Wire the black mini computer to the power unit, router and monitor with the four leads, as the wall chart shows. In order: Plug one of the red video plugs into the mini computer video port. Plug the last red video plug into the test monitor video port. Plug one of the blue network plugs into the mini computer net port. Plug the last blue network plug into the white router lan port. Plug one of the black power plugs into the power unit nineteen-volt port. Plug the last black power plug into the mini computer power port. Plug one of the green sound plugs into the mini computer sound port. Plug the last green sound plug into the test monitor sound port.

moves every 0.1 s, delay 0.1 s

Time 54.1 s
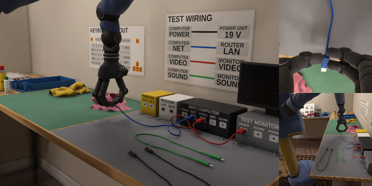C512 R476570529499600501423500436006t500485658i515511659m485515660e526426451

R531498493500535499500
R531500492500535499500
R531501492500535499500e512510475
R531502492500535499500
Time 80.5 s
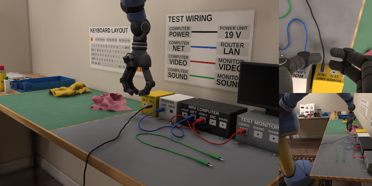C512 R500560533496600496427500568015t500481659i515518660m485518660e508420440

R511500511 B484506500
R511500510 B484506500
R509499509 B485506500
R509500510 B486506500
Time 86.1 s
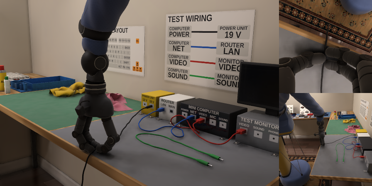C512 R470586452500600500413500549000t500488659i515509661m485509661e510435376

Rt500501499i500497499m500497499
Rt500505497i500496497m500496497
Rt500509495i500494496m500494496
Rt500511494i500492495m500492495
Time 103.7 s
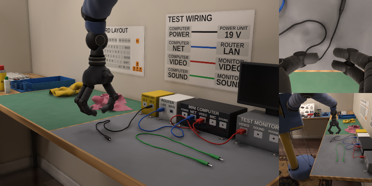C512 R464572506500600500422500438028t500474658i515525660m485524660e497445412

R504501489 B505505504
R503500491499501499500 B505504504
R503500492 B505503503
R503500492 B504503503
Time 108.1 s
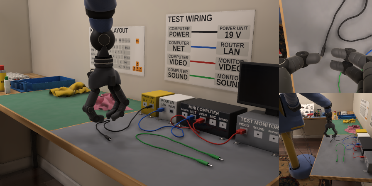C512 R474571481503600502578497563020t500478659i515521660m485520660e479427389

R500500497500506500500
hold
R499500500500500500500
hold
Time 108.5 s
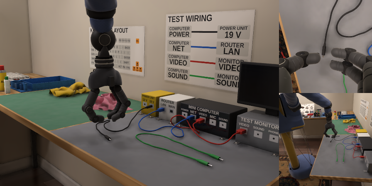C512 R475571480503600502583497556020t500478659i515521660m485520660e478426388

R498502500
R497512499
R497523499500499499500
R497531499
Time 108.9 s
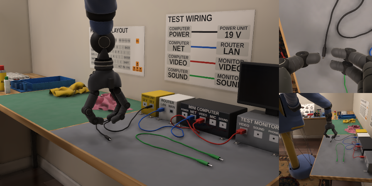C512 R474574480503600502583497556020t500478659i515521660m485520660e479428389

R497533499t500502500i500498500m500498500
R498526499t500503498i500498499m500498499
R498518499t500501500i500498501m500499501
R498509499t500504498i500497499m500497499
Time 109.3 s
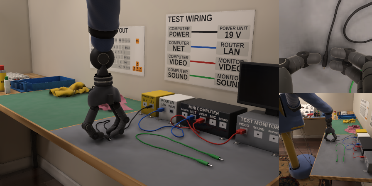C512 R474586480503600502582497557016t500480658i515519659m485519659e484436393

Rt500507498i500494498m500494498
Rt500511495i500491496m500490496
Ri500492497
Rt500507498i500493498m500493498
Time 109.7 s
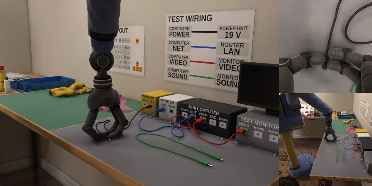C512 R474587480503600502582496557004t500487654i515514657m485514657e485437393

Rm500493498
Rt500508497i500493498
Rm500492498
Rt500508496i500492497m500491497
R498501499t500514492i500488494m500487494
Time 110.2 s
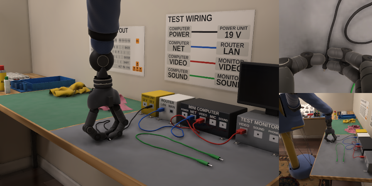C512 R474586480503600502582496557003t500488655i515513658m485513658e485437393

R498498499t500516491i500486493m500485493
R499493499i500486493
R499487500t500517490i500485493m500484493
R504480502499494501500t500517489m500484492
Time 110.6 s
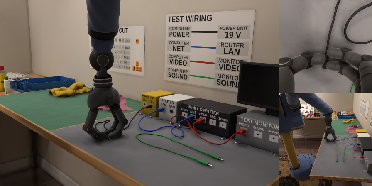C512 R474585480503600502582496557001t500488657i515512658m485512659e484436393

R513473506498483502500t500518488i500485492
R523471510498474503500
R529476512497471504500
R533482514497470504500t500519487i500484491m500483491
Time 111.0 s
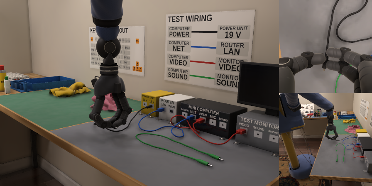C512 R479575482501600500569499573001t500488657i515511659m485512659e482431392

R535487515496471503500
R536490516496470502500
R536493516496470501500
R536495516496470500500
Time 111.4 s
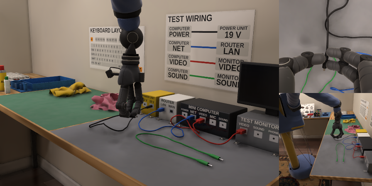C512 R494569488496600494531507595001t500488658i515511660m485512660e485432398

R535496516495471500500e510506530
R534496515495472500500e509505531
R532497514496473499500e509511525
R531497513496474499500e508510523
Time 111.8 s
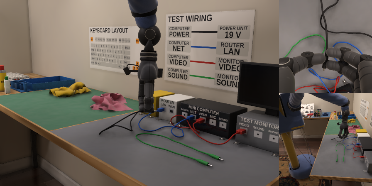C512 R510567494498599487490513599001t500488658i515511660m485512660e489436410

R531497513496475498500
R531496513496474497500
R530501514496473497500
R531507514496471497500
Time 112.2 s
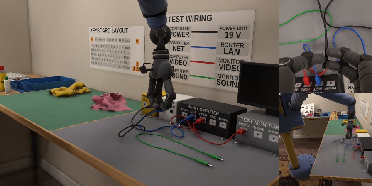C512 R524566500505598481455519587001t500488658i515511660m485512660e492438420

R524517511497477497500e498490530
R515525507499485498500e499495523
R506524502500493498500
R502517500
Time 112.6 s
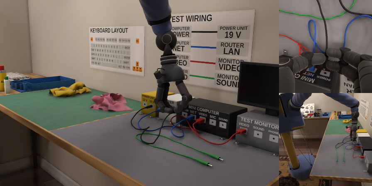C512 R535572505513597479429524567001t500488658i515511660m485512660e492434433

R499509499
R498504499501500500500
R498501499
hold
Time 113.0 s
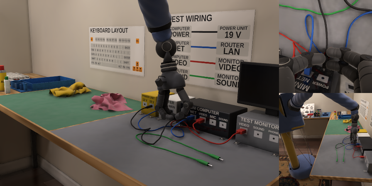C512 R535577505514597480428524565001t500488658i515511660m485512660e493436435

hold
R500499500500501500500
R502498502499501501500
R502497504498502501500
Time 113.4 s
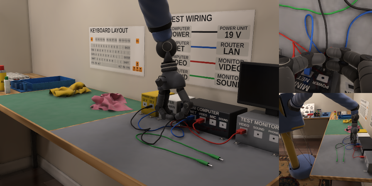C512 R536577505514597480429524566001t500488658i515511660m485512660e493436435

R502497504498502502500
R502497504
R502499504500501501500
R502500503
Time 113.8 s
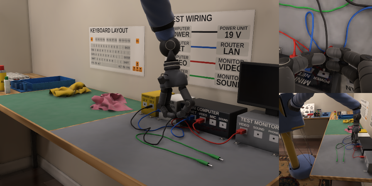C512 R537576507511597478430523567001t500488658i515511660m485512660e492435439

R503500503
R504499503
R503500504
R503500504
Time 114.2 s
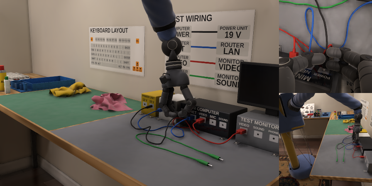C512 R539576508510597478430523567001t500488658i515511660m485512660e492436442

R504500504
R506500505
R506500506
R507500507
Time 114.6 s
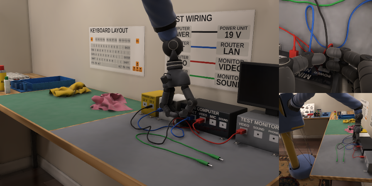C512 R540576509511597478430523567001t500488658i515511660m485512660e493436443

R507500507
R508500508
R509500509
R500501500500500500500
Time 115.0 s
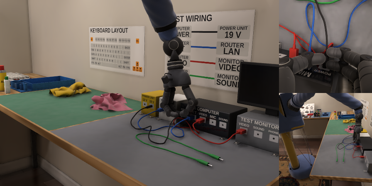C512 R540576510511597478429523567001t500488658i515511660m485512660e493436445

R499500500500501500500
hold
R500500501
R500500502
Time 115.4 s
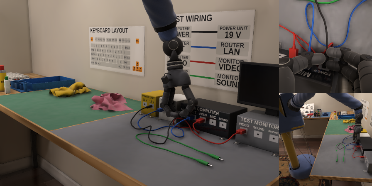C512 R540576510511597478429523567001t500488658i515511660m485512660e493436443

hold
Rm500483490
R500499501499501500500t500515490i500488493m500487493
Rt500503496i500498497m500497497
R499500500t500494500i500506500m500505500
Rt500492501i500507500m500506500
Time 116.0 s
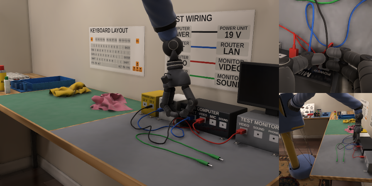C512 R540576510511597478429524567001t500488658i515511660m485512660e493436444

R498499499t500492502i500507501m500507501
Rt500496501
R498498500i500501500m500504500
R498496500m500502500
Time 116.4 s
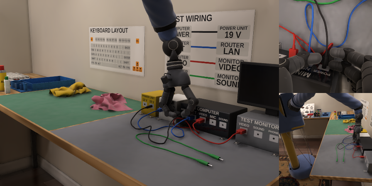C512 R540576510511597478430523567016t500480659i515518660m485519660e492436443

R496491499t500501500
R495485497500502500500t500501500
R499481485502511501500m500499500e494483491
R503481470504522502500t500498500i500502500m500501500e490474485
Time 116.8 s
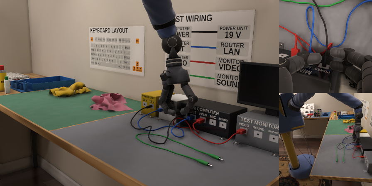C512 R539572510511597478430524568017t500480659i515518660m485520660e492434442

R508486458505529502500e488472480
R510494453505531502500m500501500e489476479
R512498452505531501500e489478480
R512500453505531500500e488478480
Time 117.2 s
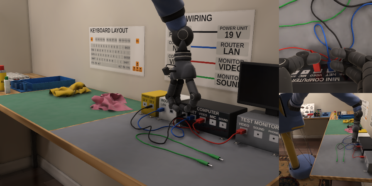C512 R541567495501598482460517590019t500479659i515520660m485521660e487423433

R511500453505530499500e488479482
R511499452505531499500e487479482
R511499452505531498500e487481483
R511501453505530498500e488484483
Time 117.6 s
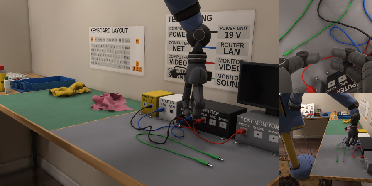C512 R546567475495599490503510599020t500478659i515520660m485521660e481414424

R511502453505530497500e492493474
R510504454505530497500e495503463
R509506459504527496500
R508507464503524496500
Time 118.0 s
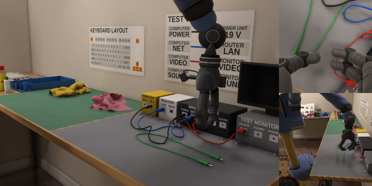C512 R550568456497600499546502589020t500478659i515520660m485521660e477410412

R505505473502518497500
R503504481501513498500
R501502490
hold
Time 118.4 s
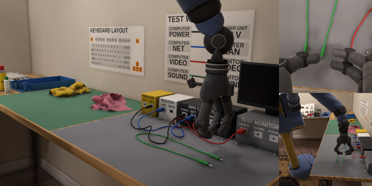C512 R553570444501600503569497572020t500478659i515520660m485521660e475412400

hold
hold
R499500500500501500500
R499501499
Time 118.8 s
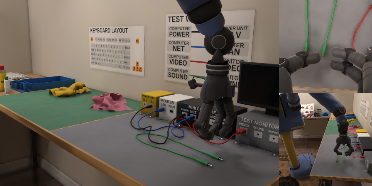C512 R553570443501600503570497571020t500478659i515520660m485521660e475412400

R498509499500502499500
R497520499499503499500
R497529500499503499500
R498533500500503499500t500502500i500498500m500498500e513521503
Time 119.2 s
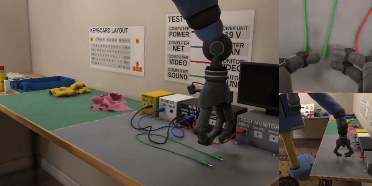C512 R553576443502600502572497569020t500478659i515520660m485521660e476415399

R498529499t500503499i500498499m500498499
R498519498t500501500i500498500m500499500
R498509499t500502498i500498499m500498499
Rt500505498i500496498m500496498
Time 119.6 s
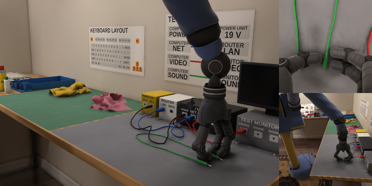C512 R553586443502600502574497567015t500481657i515518660m485520660e480422400

R499503500t500507497i500494497m500494497
Rt500506498m500494498
Rt500508497i500493498m500493498
hold
